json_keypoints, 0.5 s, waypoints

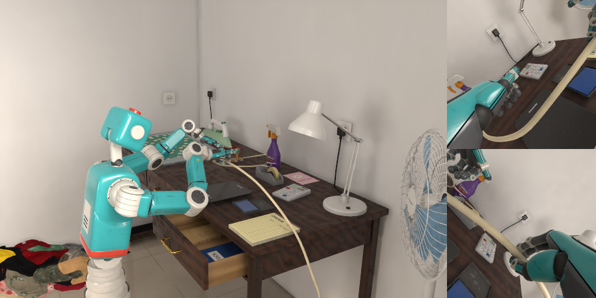R 498 -10 324, 58 0 -81, 81 0 58, 0, tips 11 30 80, 14 39 83, 2 38 83, -11 95 65, -25 81 56. L 521 129 315, 2 -39 -92, -96 25 -13, 0, tips 40 -65 52, 15 -55 70, 3 -58 75, -9 -57 72, -22 -52 64. Camera -281 -1344 832, 48 83 -28, 87 -50 0
{"right": {"points": [427.6, -9.9, 421.5, 489.6, -9.9, 318.3, 505.9, -9.8, 329.9], "thumb": [11.3, 30.0, 80.1], "index": [14.5, 39.3, 83.2], "middle": [2.2, 38.0, 83.0], "ring": [-11.5, 95.3, 64.6], "little": [-24.9, 81.3, 56.0]}, "left": {"points": [517.9, 175.4, 425.5, 511.3, 131.3, 313.7, 530.5, 126.3, 316.3], "thumb": [40.5, -64.6, 52.1], "index": [15.4, -55.0, 70.4], "middle": [2.8, -58.0, 74.9], "ring": [-9.1, -56.6, 72.4], "little": [-21.6, -51.5, 63.6]}}

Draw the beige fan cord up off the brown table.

{"right": {"points": [427.3, -9.6, 421.9, 489.3, -9.7, 318.7, 505.6, -9.6, 330.4], "thumb": [12.0, 38.2, 76.5], "index": [13.5, 33.2, 81.1], "middle": [2.7, 32.7, 80.4]}, "left": {"points": [522.0, 169.4, 414.4, 511.8, 125.7, 302.6, 531.1, 120.6, 304.7], "thumb": [42.6, -63.1, 51.8], "index": [15.3, -53.2, 69.0], "middle": [2.8, -56.0, 72.9], "ring": [-8.4, -51.5, 70.1], "little": [-21.1, -45.6, 60.5]}}
